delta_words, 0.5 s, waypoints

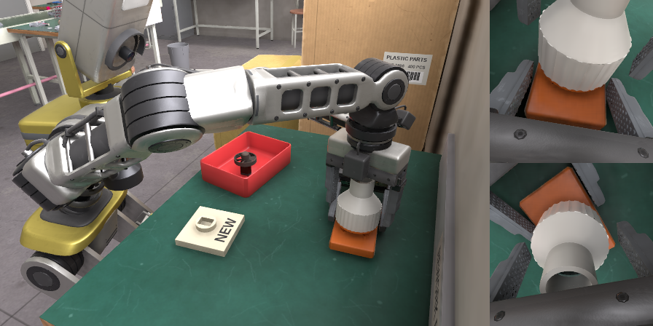R 175 376 477, 0 100 0, 75 0 -66, 91. L 183 420 497, -33 42 -84, -93 0 36, 76. Base. Camera 1296, -2 51 86, 100 4 0

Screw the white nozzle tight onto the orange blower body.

R right 1 up 18 near 1 tipaway 0 open 2 L right 6 up 5 away 13 tipaway 0 open 18 B500500500
